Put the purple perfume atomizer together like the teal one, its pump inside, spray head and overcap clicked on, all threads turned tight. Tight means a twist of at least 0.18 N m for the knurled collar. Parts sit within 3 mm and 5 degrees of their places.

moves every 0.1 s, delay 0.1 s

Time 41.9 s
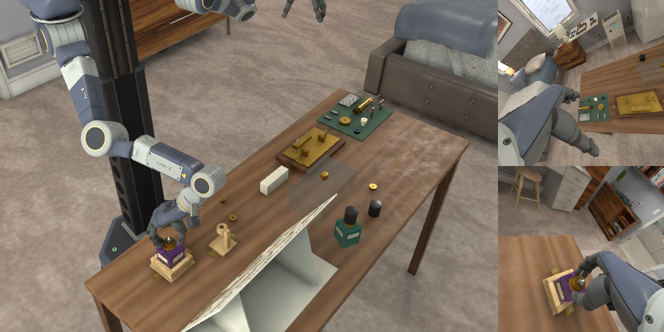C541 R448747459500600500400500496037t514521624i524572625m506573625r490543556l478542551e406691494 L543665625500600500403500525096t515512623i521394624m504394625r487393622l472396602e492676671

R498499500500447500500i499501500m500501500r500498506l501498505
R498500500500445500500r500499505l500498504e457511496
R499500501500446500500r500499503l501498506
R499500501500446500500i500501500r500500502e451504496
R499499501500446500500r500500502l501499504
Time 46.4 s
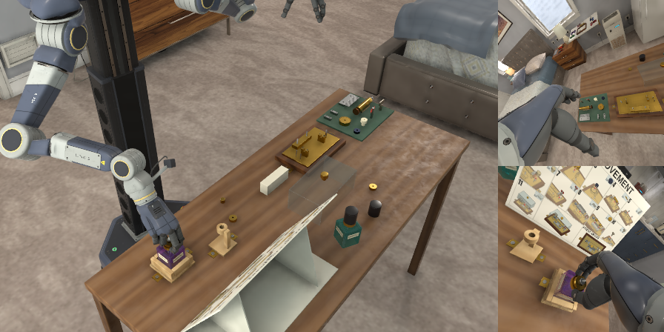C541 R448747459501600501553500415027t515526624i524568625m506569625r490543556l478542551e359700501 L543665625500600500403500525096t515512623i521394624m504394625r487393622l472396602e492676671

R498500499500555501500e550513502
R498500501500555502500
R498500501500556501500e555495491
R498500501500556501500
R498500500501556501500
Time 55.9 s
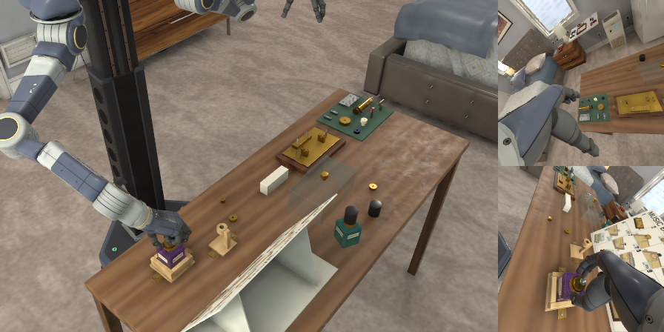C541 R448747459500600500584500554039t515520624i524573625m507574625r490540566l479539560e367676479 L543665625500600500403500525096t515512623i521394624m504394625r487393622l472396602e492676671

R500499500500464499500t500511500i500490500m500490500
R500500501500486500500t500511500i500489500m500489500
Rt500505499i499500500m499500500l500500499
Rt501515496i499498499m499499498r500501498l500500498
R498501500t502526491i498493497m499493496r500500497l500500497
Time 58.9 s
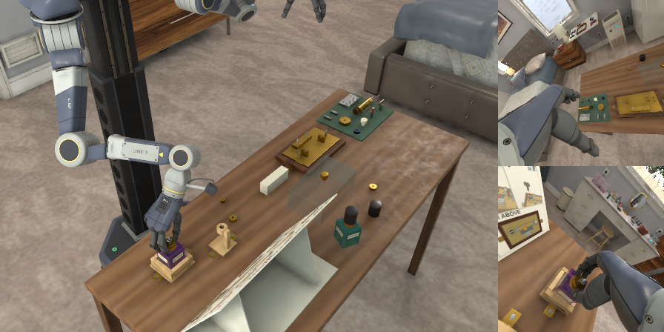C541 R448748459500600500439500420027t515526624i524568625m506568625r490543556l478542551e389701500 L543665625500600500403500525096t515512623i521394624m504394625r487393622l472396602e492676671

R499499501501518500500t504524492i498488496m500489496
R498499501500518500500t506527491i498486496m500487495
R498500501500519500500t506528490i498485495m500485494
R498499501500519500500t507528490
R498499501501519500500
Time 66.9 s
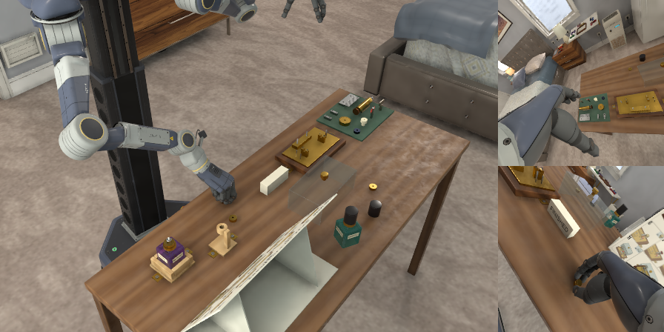C541 R480767520500600500596500474010t515535625i524559626m507560626r490540566l479539560e400679483 L543665625500600500403500525096t515512623i521394624m504394625r487393622l472396602e492676671

Rt500500499i500493500m500499499
Rt500503499i500498499m500497498
Rt501509497i499498498m499496497r500500499l500500499
Rt501513496i499498498m499494498r500500497l500500497
Rt501511497i499498499m500496499l501500497
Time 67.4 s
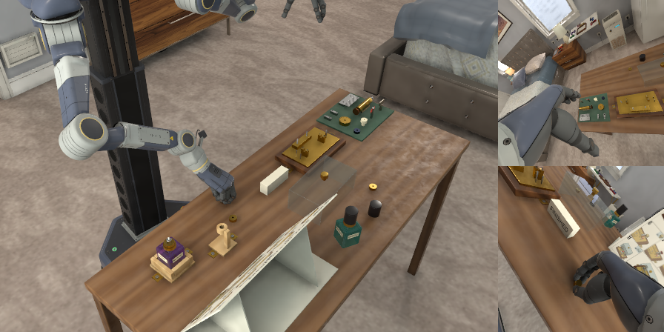C541 R480767520500600500596500474007t515535625i524557625m506558625r490540565l479539559e400679483 L543665625500600500403500525096t515512623i521394624m504394625r487393622l472396602e492676671

Rt501509498i499497499r500500497
Ri499496499m500495498r500500497l501501497
hold
Rr500500497
Rr500501497l500500498
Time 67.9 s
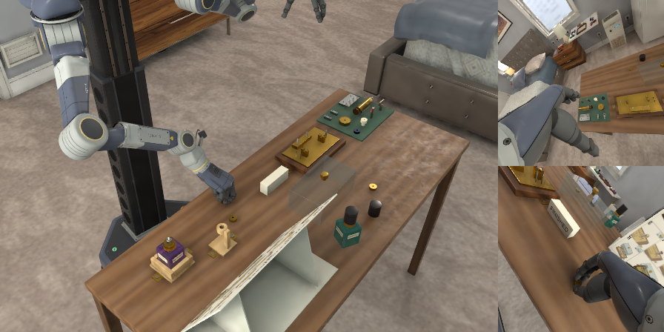C541 R480767520500600500596500474007t515536625i524557626m506559626r490540561l479540555e400679483 L543665625500600500403500525096t515512623i521394624m504394625r487393622l472396602e492676671

R499498500
R499492500
R498484498500502500500r499501499l500501499
R492476488500506500500
R486471476500509500500e482481485
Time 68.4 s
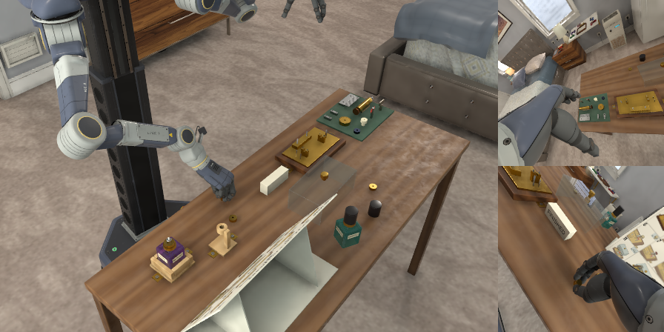C541 R478761518500600500595500470007t515536625i524557626m506558626r490541558l479541553e397676480 L543665625500600500403500525096t515512623i521394624m504394625r487393622l472396602e492676671

R481472465500510500500e474477483
R477477459500511500500t500510497i499495498m500494497r500501499l500500499e470478485
R476479457500512500500t500511496e469479488
R477479457500512500500r500501498l500501499e469478490
R477479457500511500500e470477492
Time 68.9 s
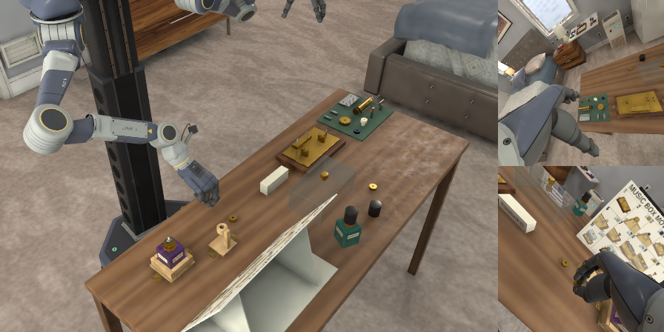C541 R468749498500600500588500452006t515536625i524557625m506558626r490542557l478541552e385666474 L543665625500600500403500525096t515512623i521394624m504394625r487393622l472396602e492676671

R476479457500511500500r500501499e470476494
R476479457500512500500e473475496
R477479456500512500500
R478481458500511500500
R479483461500510501500
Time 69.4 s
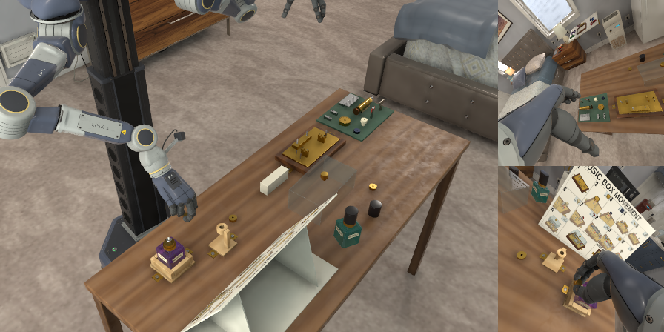C541 R455736472500600500574500432006t515536624i524557625m506558626r490543556l478542551e365651471 L543665625500600500403500525096t515512623i521394624m504394625r487393622l472396602e492676671

R482486467500509501500e486482501
R485491473500507500500e491485501
R490497483500504500500
R494501491500503500500
R497501496
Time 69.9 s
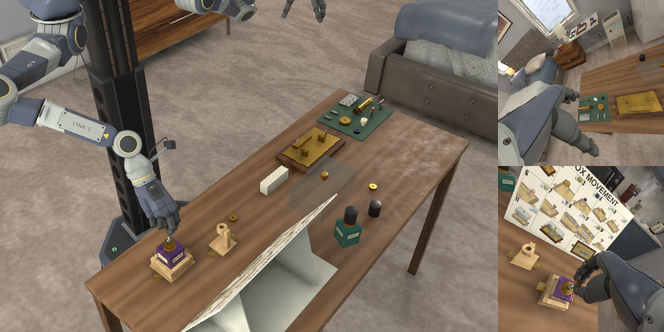C541 R448733459500600500566500425006t515536624i524557625m506558626r490543556l478542551e361645472 L543665625500600500403500525096t515512623i521394624m504394625r487393622l472396602e492676671

hold
hold
R500500501
R500501501
R499504501
R499507501
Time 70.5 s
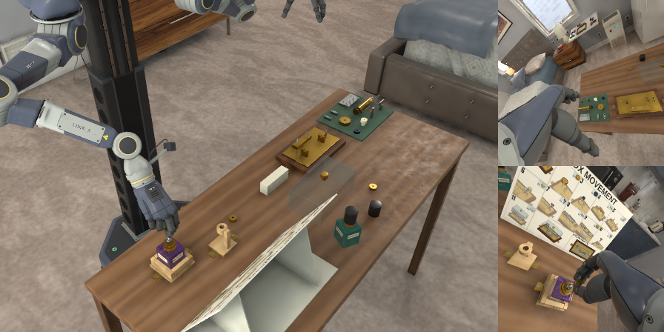C541 R448733459500600500565500424006t515536624i524557625m506558626r490543556l478542551e360647472 L543665625500600500403500525096t515512623i521394624m504394625r487393622l472396602e492676671

R500508501
R500509501
R499507501
R499505501
hold
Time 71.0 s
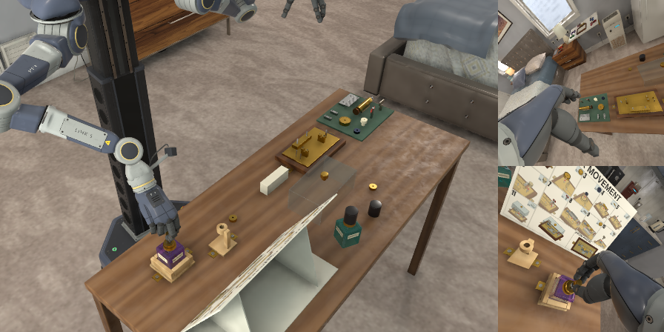C541 R448738459500600500565500424006t515536624i524557625m506558626r490543556l478542551e361650472 L543665625500600500403500525096t515512623i521394624m504394625r487393622l472396602e492676671

R499501500
R499502500
hold
R499502500
R499503500
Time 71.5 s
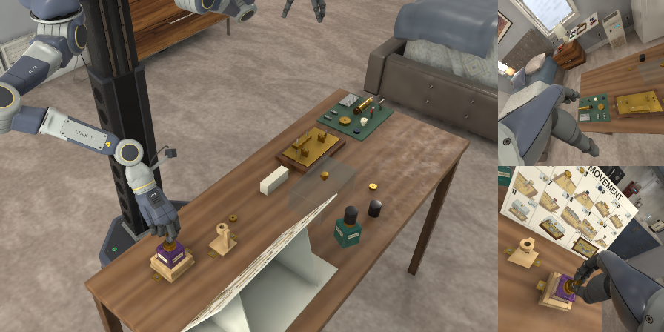C541 R448739459500600500565500424006t515536624i524557625m506558626r490543556l478542551e361651472 L543665625500600500403500525096t515512623i521394624m504394625r487393622l472396602e492676671

R499503501
R499503501
hold
hold
Rt501513496i498494498m499493498
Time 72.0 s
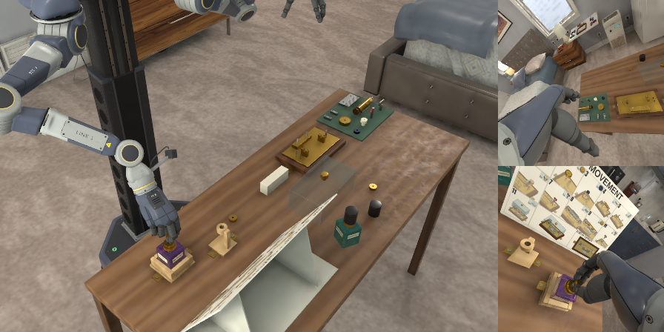C541 R448739459500600500565500424006t515536624i524556625m506558625r490543556l478542551e361652472 L543665625500600500403500525096t515512623i521394624m504394625r487393622l472396602e492676671

R498503500499500499500t502521493i498491497m499490496
Rt503524491i498489496m499488495
R498504500t503524490
R499505500499500499500
R499505500m500488494
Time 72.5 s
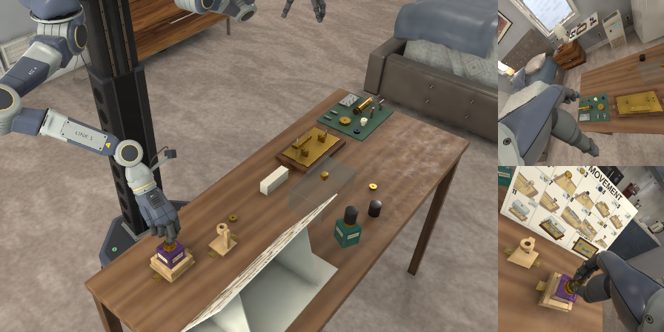C541 R448740459501600499565499424004t515538624i524555625m505558626r490543556l478542551e360653472 L543665625500600500403500525096t515512623i521394624m504394625r487393622l472396602e492676671

R498505500
R499506500499500499500t501522491
R499506500
R498506500
R499507500500500499500
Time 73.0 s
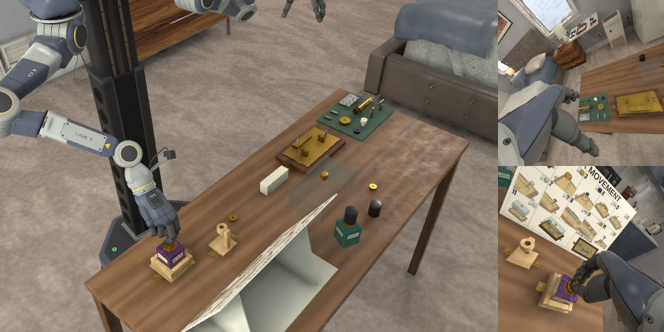C541 R448740459503600497565496424003t516538624i524555625m506558625r490543556l478542551e359655473 L543665626500600500403500525096t515512623i521394624m504394625r487393622l472396602e492676671

R499508500
R499507500499501499500
Re501505501
R499506500500500500500
hold
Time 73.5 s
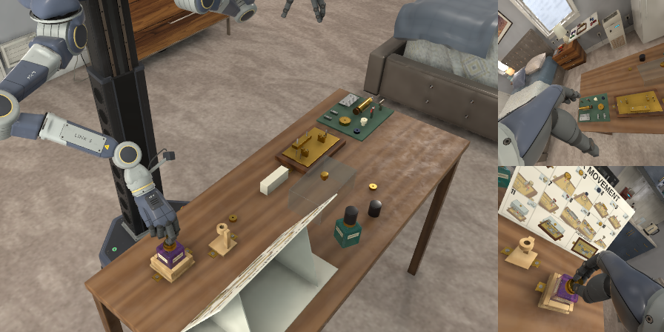C541 R448741459504600495565494424003t516538624i524554625m506558625r490543556l478542551e358657474 L542665626500600500403500525096t515512623i521394624m504394625r487393622l472396602e492676671

Rt500522491m500488495
hold
R500505500t499517493i498494497m500491496
R500503500t500506498i499498499m500497499
R499501500t500499500i500501500m499500500
Rt500499500i500502500m499502500
Rt500498500i500503500m500504500
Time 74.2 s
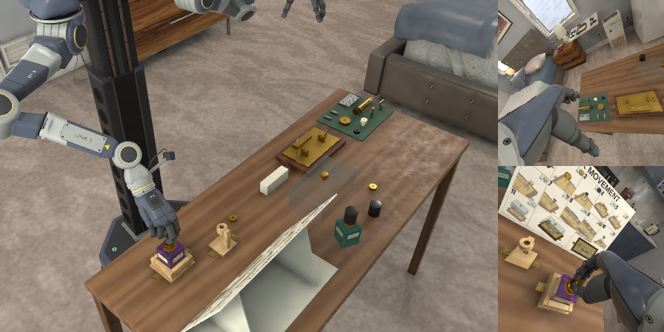C541 R448741459504600495565494424007t516535624i525556625m506558625r490543556l478542551e358656474 L543665625500600500403500525096t515512623i521394624m504394625r487393622l472396602e492676671

R499501501t500497500i500504500m500505500
Rt500495500i500508501m501507500r500498503l501498503
Rt499495500i500506501m500503500r500499503l500499503
Rt499497500i499504500r500498507l500499504
R499495501m500499500r500500504l500499502
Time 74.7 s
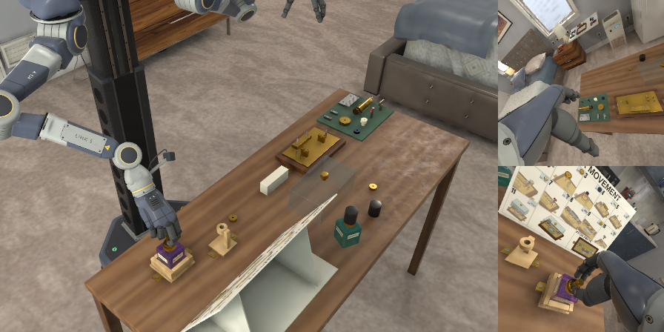C541 R448742459504600496565494424019t516530624i525563625m506565625r490542559l478541553e358657474 L543665625500600500403500525096t515512623i521394624m504394625r487393622l472396602e492676671

R499489501r500500504l501498504
R499482500r500500502
R499478500r500500502e500480497
R499480500l500500502
R499486501r500499501
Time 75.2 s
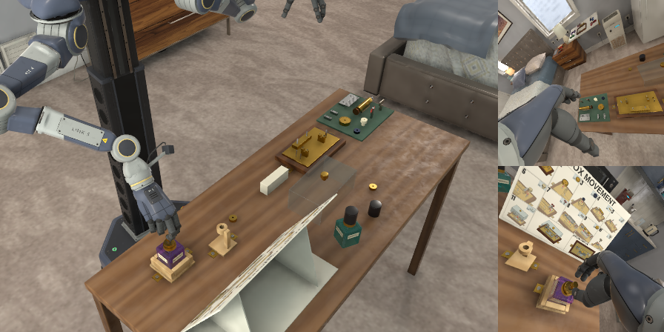C541 R448734459504600495565494424020t515529624i524564625m506564625r490541564l479539558e358649473 L543665625500600500403500525096t515512623i521394624m504394625r487393622l472396602e492676671

R499492501r500499501
R499497500
Rr500500501
hold
hold
B501501494
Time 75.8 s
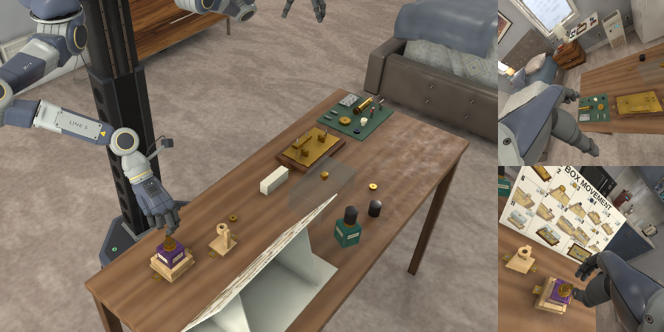C541 R448731459504600496565494424020t515529624i524564625m506564625r490540566l478539560e357648473 L543665625500600500403500525096t515512623i521394624m504394625r487393622l472396602e492676671

B504503479
B508506462
B510509449
B511510444
B511509447
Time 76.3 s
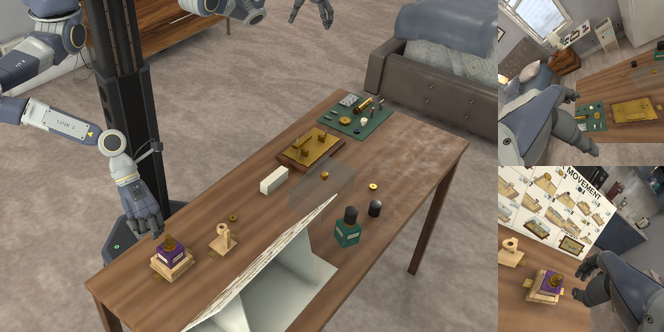C541 R437731455503600495557494418020t515529624i524564625m506564625r490541566l478539560e349648478 L549665610500600500406500535096t515512623i521394624m504394625r487393622l472396602e503676661

B509506459
B504503477
hold
hold
hold
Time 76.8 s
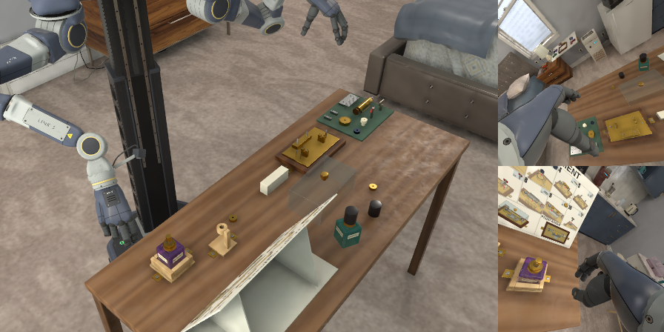C541 R424731451503600495546494411020t515529624i524564625m506564625r490541566l478539560e339648485 L554665591500600500412500547096t515512623i521394624m504394625r487393622l472396602e515676647

hold
hold
hold
hold
hold
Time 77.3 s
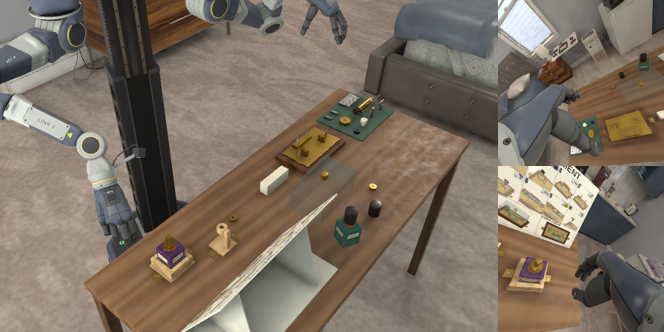C541 R425731451503600495546494411020t515529624i524564625m506564625r490541566l478539560e339648485 L554665591500600500412500547096t515512623i521394624m504394625r487393622l472396602e515676647

hold
Lr500502500
Li501500500m501500500r500520501l501508504
Li502500500r501552487l503537506
Lm502500500r502563458l507561486
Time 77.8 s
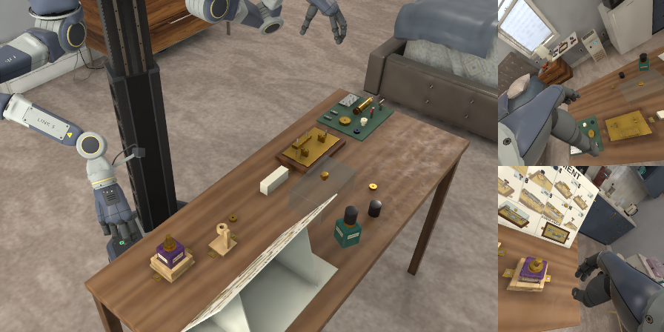C541 R424731451503600495546494411020t515529624i524564625m506564625r490541566l478539560e339648485 L554665591500600500412500547096t515512623i521394624m504394625r488398622l472397603e515676647

Li502500500r502544447l506555457
Lr502516459l505528452
Lr501502485l501504471
Ll500499491
R498500501 L500500500t500496501i500507501m500504500r500499497l500500497
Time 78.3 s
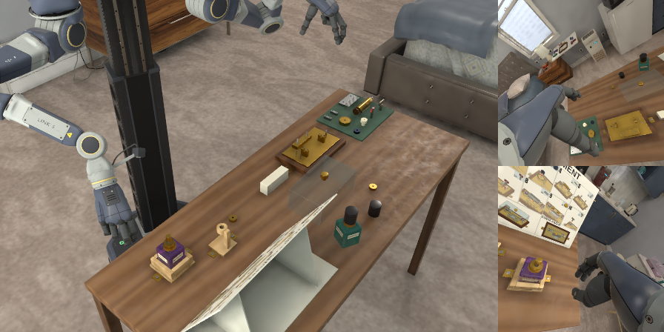C541 R424731451503600495546494411020t515529624i524564625m506564625r490541566l478539560e339648485 L554665591500600500412500547096t515512623i524395624m506394625r490460569l479461562e515676647

R492499502500501500500 L502504496t500488501i500515501m500512500
R483497504501503500500 L504510490t500489501i500514501m500512500r500499497l500500499
R469495506501505500500 L508519480t500487500i500511500m500512500
R457494508501507500500e470489521 L513526472t500488500i500511500m500512500
R451493510501509500500e467486526 L515530468t500487500i500510500m500512500e503509489
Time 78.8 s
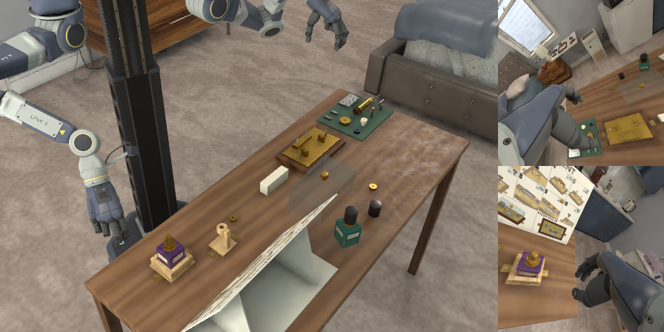C541 R417730452502600496542495410020t515529624i524564625m506564625r490541566l478539560e333647489 L557670586500600500412500547076t515500624i524410626m506406625r490460566l479461559e516679644

R448493510502509501500 L516532466t500494500i500504500m500506500e503514483
R447493511502509501500 L517533466t500495500i500502500m500505500e503518477
R449493510502509500500 L518534465i500502500m500501500e503515479
R450493510502508501500 L518534466500499499500t500489499i499507499m500505499r500500498l500499498e504512481
R453493510501508501500 L517533466t500498500i500502500m500502500r500500499l500499500e505510480
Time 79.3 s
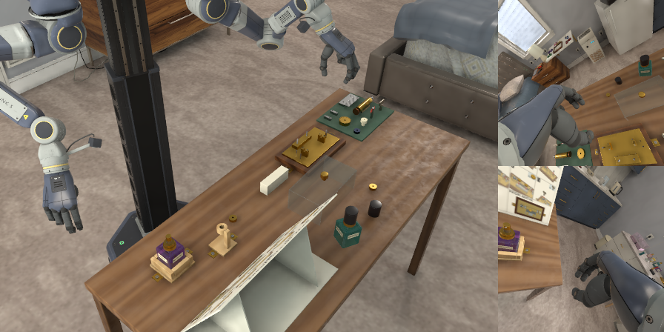C541 R389726457501600498526498403020t515529624i524564625m506564625r490541566l478539560e315638506 L566688567499600500412499547054t515488624i524419626m506418625r490460566l479461559e518686634

R461494508501507501500 L517533466t500501500i500499500r500500501l500500501e505509479
R469496506501505501500 L518534466r500500501l500500501e505507479
R479497505501503500500 L518534465e506505478
R488498503501502500500 L518533465i500499500e506504477
R494499502 L518533466499499499500e507503476
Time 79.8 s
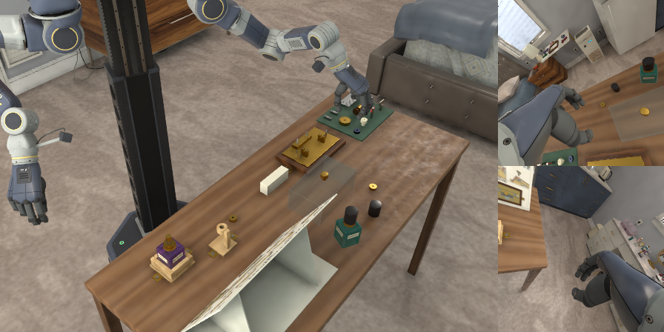C541 R369723461500600500515500401020t515529624i524564625m506564625r490541566l478539560e308628521 L577709546499600501411499546051t515487624i524420625m506420625r490460566l478461559e522690620

L518533466e508501475
L518533466
L518533466
L518533466
L518533466
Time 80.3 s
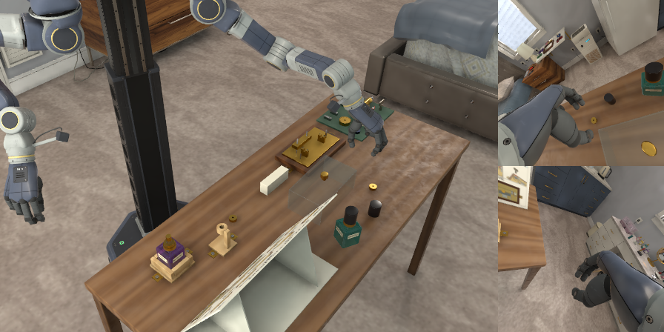C541 R368723461500600500514500401020t515529624i524564625m506564625r490541566l478539560e308628522 L586726528500600501411499546051t515487624i524420625m506420625r490460566l478460559e526690608

L517532468
L515531472
L512527479499499499500e504492471
L509522485
L505515492
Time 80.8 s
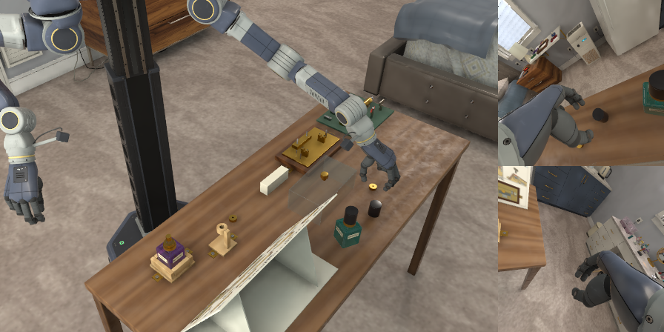C541 R368723461500600500514500401020t515529624i524564625m506564625r490541566l478539560e308628522 L595745511500600501411499545051t515487624i524420625m506420625r490460566l478460559e529686588

L502509497
L501504500
hold
hold
hold
hold
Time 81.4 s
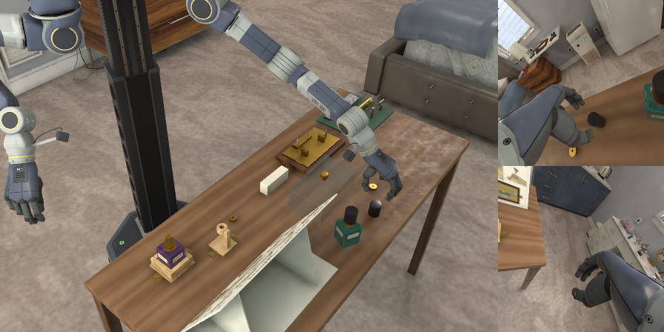C541 R368723461500600500514500401020t515529624i524564625m506564625r490541566l478539560e308628522 L596749509500600500411500545051t515487624i524420625m506420625r490460566l478460559e528687586

L500499502
R500500501
hold
L500500501
hold
hold
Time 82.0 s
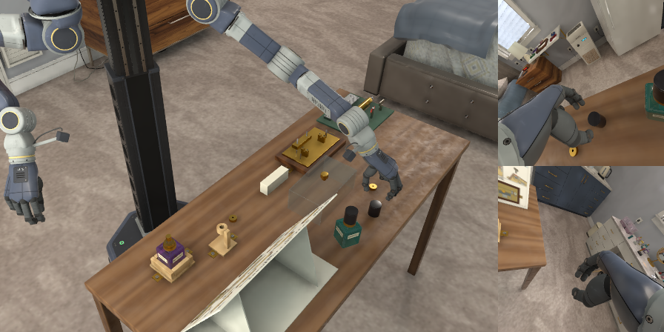C541 R368723461500600500514500401020t515529624i524564625m506564625r490541566l478539560e308628521 L596749510500600500411500545051t515487624i524420625m506420625r490460566l478460559e528687586

L499505498
L499513497
L499520498
L499522499
L499520500
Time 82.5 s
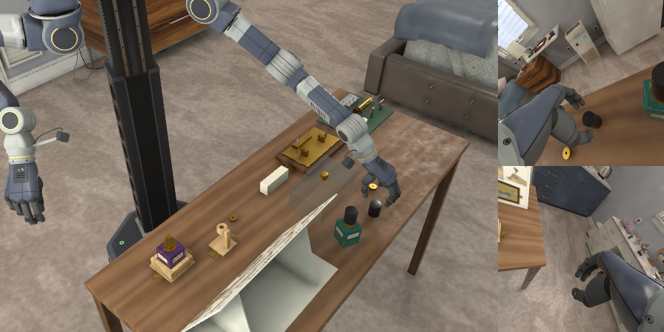C541 R368723461500600500514500401020t515529624i524564625m506564625r490541566l478539560e308628521 L596757508500600500411500545051t515487624i524420625m506420625r490460566l478460559e527687582

L500517501
L500511501
L499506501
L499502501500500500500
hold
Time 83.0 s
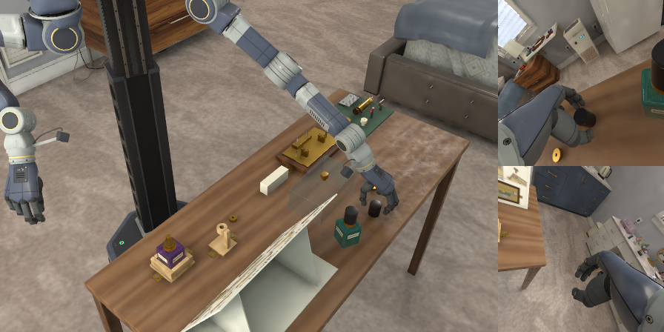C541 R368723461500600500514500401020t515529624i524564625m506564625r490541566l478539560e308628522 L596763508500600500411500545051t515487624i524420625m506420625r490460566l478460559e526687579

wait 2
Lt500491500i500508500m500508500
Lt500488500i500512500m500512500
Lt500488500i500512500m500512500
Lt500490500i500508500
Lt500502500i500503500m500501500
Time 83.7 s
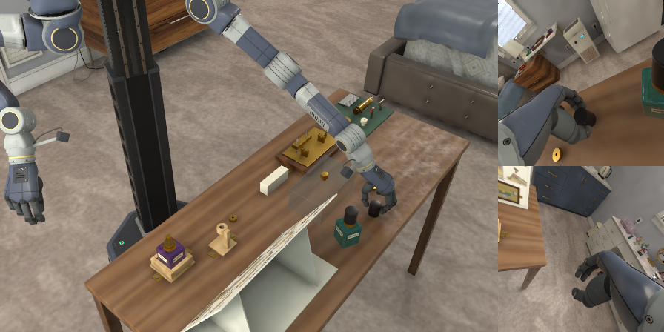C541 R368723461500600500514500401020t515529624i524564625m506564625r490541566l478539560e308628522 L596763508500600500411500545031t515477625i524431626m506431626r490460566l478460559e526687579

Lt501490497i499506498m500506497r500500499l501500499
Lt502477492i498512496m500512495r500500497l501500497
Lt503466488i498515495m500515494
Li498515495r500500497
Li498517495m499516494r500500497l500500498
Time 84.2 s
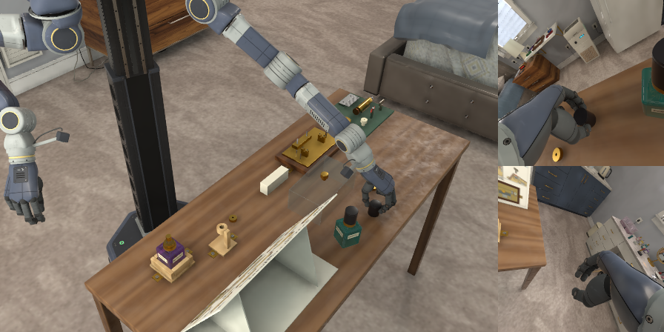C541 R368723461500600500514500401020t515529624i524564625m506564625r490541566l478539560e308628522 L596763508500600500411500545027t515475624i524433625m506432625r490460563l479460557e526687579

Ll500500498
Lt504468488r500500497l500500498
Lr500500497l500499498
L500496501
L500488501r500499497l500499498
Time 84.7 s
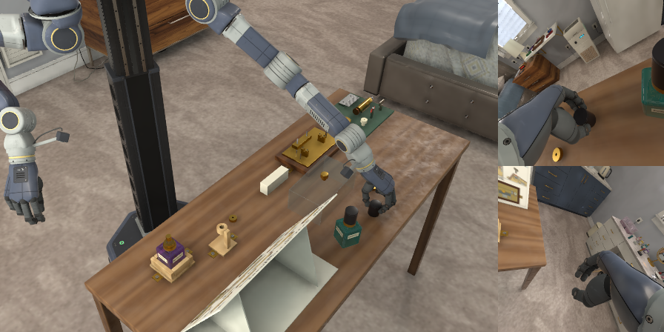C541 R368723461500600500514500401020t515529624i524564625m506564625r490541566l478539560e308628522 L596763508500600500411500545027t515475624i524433625m505433625r490460559l479460554e526687579

L499476501500502500500
L499462501500505500500e509495517
L498452501500506500500r499499499l500499498e511492519
L494448499500506500500e510491516
L486451496500507500500e508492513
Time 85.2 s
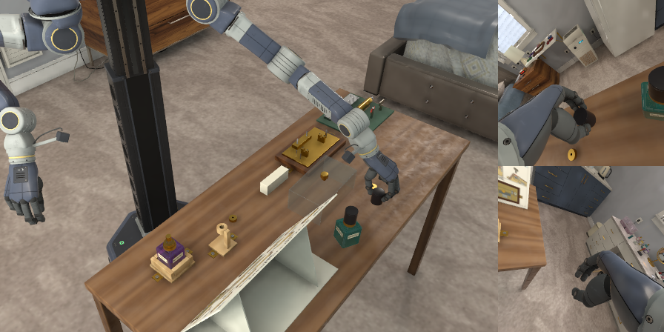C541 R368723461500600500514500401020t515529624i524564625m506564625r490541566l478539560e308628522 L596744508501600500414501551027t515475624i524433625m505433625r490459557l478459551e530685588

L476455493500507501500r500498499
L466464489500507501500
L457476486500507501500
L452487485500507501500
L450493484500507500500e495506497
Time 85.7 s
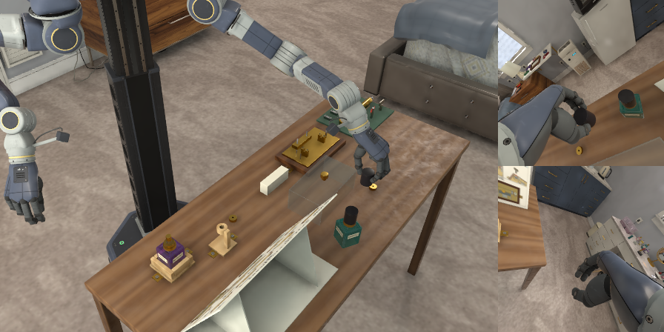C541 R368723461500600500514500401020t515529624i524564625m506564625r490541566l478539560e308628521 L579726502500600500421500562027t515475624i524433625m505433625r490457556l478458550e530686592

L449497483500506500500e495505495
L449498483500506501500e495506492
L449498484500507501500e494506490
L449497484500507500500e494505488
L450497484500507500500e494504486
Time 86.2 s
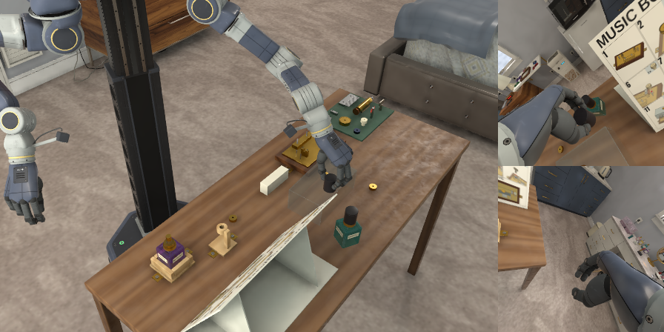C541 R368723461500600500514500401020t515529624i524564625m506564625r490541566l478539560e308628521 L551724493500600500429501571027t515475624i524433625m505433625r490457556l478458550e526690588

L450498484500507501500e495503483
L451498484500506500500e494501481
L450498484500506500500e493501480
L450498484500507501500e493500478
L450498485500507501500e492499476
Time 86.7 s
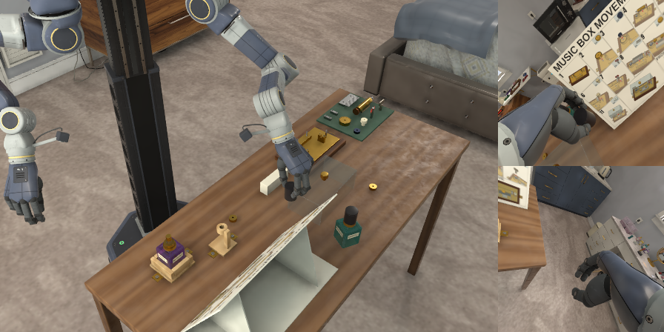C541 R368723461500600500514500401020t515529624i524564625m506564625r490541566l478539560e308628521 L523723483500600500439500579027t515475624i524433625m505433625r490457556l478458550e523691578

L450497485500507500500e491497475
L450497484500507500500e490496473
L451497484500507500500e488496472
L451497484500506500500e486495471
L451497485500506501500e484494471
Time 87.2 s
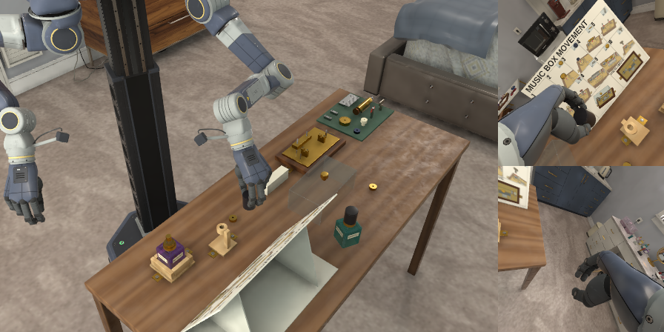C541 R368723461500600500514500401020t515529624i524564625m506564625r490541566l478539560e308628521 L498722475500600500449500586027t515475624i524433625m505433625r490457556l478458550e518689567

L451498485499507501500e482494472
L451497484499507500500e480493471
L451498485500507500500e477491470
L451498485500506500500e476491473
L454498485499506500500e475491475
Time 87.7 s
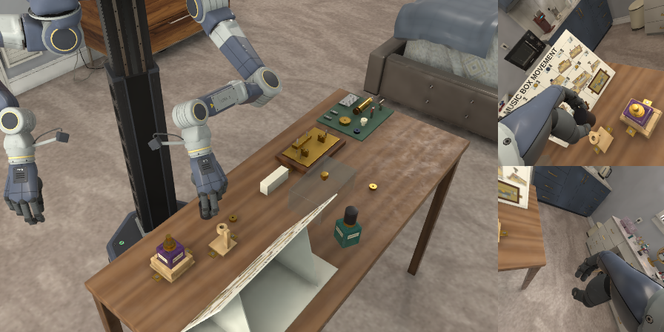C541 R368723461500600500514500401020t515529624i524564625m506564625r490541566l478539560e308628522 L467721464500600501461500592027t515475624i524433625m505433625r490457556l478458550e505684548

L460500488499506501500e477492480
L467502491499505501500
L477503494499503500500
L488504497500502500500m501515494
L495504499
